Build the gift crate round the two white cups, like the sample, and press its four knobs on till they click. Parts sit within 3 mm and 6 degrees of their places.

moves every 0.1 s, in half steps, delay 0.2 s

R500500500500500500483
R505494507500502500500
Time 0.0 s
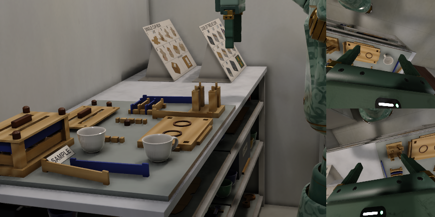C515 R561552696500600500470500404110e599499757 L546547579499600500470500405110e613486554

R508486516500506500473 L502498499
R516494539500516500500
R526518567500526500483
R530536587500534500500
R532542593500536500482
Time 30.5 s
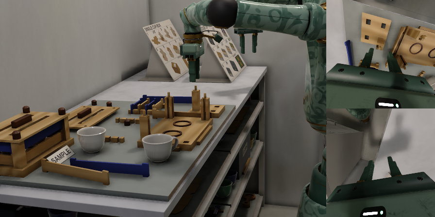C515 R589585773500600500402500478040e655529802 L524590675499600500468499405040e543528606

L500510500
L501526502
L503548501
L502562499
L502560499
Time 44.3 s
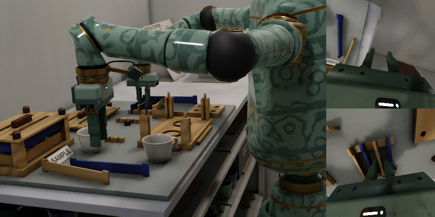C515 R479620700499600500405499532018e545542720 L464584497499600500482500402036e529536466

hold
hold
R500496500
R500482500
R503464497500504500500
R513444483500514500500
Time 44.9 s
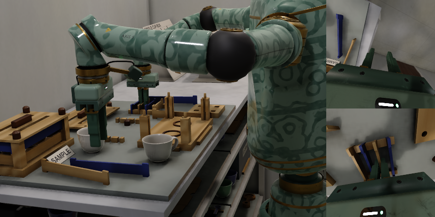C515 R479619700500600500405500532005e545541720 L464584497499600500482500402036e529536466

R523430469499526498500e515464507
R536428451499542498500e518466509
R547438439499554498500e520478510
R551452434500560500500e515484506
R555458426500564500500
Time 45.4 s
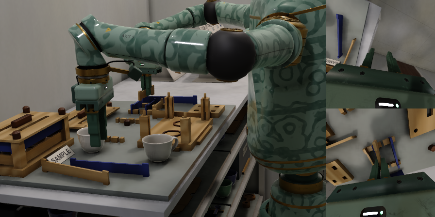C515 R485603692500600500416500554005e549534723 L464584497499600500482500402036e528536466

R558462423500566500500
R557466425497566499500
R555466426497566499500
R556464423499566498500
R558464423500566500500
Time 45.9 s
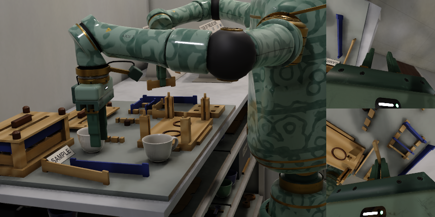C515 R499593674499600500457499590005e551532723 L464584497500600500482500402036e529535466

R556470423500566500500
R552490429499560498500
R546510437499552498500
R529526462499534498500
R512530485498514501500
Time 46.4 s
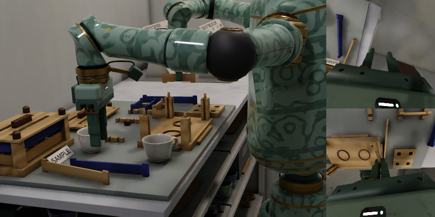C515 R515586652500600501521499598005e541532717 L464584497499600500482500402036e529535466

R505520496
R502506499500500500500
hold
R499500498
hold
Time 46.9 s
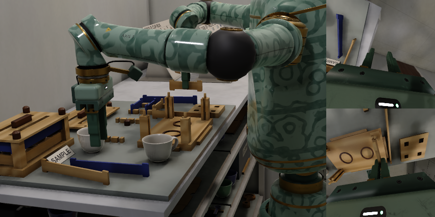C515 R517591649500600501532499595005e540535717 L464584497499600500482500402036e529535466

R502504499
R504508501497500499500e503502501
R504518501e503506501
R502528499e501512502
R502540499
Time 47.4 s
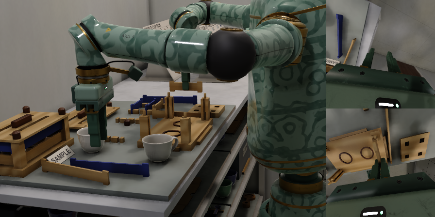C515 R518593649501600500532500595005e540536717 L464584497499600500482500402036e529536466

R502550499
R501554502
R501554502
R500552500
R502550499
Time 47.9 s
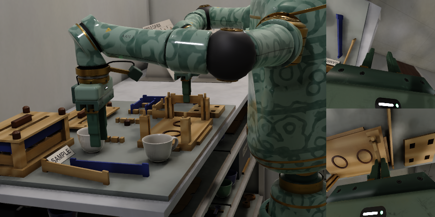C515 R518606649501600500532500595005e540543717 L464584497499600500482500402036e529536466

R502536499
R501518502
R500506500
hold
hold
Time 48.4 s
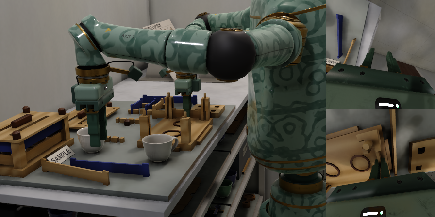C515 R518615649501600499532500595005e539547716 L464584497499600500482500402036e529536466

R500500500
hold
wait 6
R500500500500500500513
hold
hold
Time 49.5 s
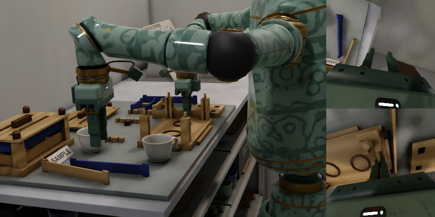C515 R518615649501600499532500595005e539547716 L464584497499600500482500402036e529536466

R502488499
R502474499
R499452503
R496428506
R484416516500502500500
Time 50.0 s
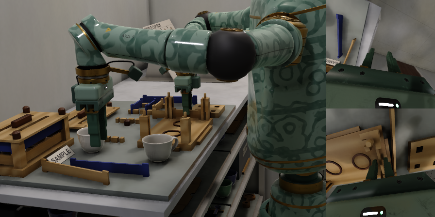C515 R518611649501600500532500595018e539546716 L464584497499600500482500402036e529536466

R468418530
R451434549500504500500
R439456561500506500500
R441492561500506500500
R455534547501504502500
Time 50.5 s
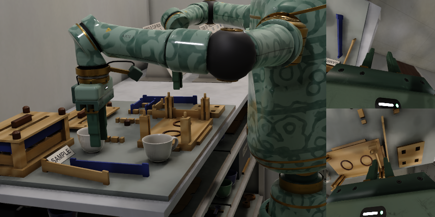C515 R507590659501600499535500594018e545534720 L464584497499600500482500402036e529536466

R469562532
R484572516
R494566506
R499550503500502500500
R502530499
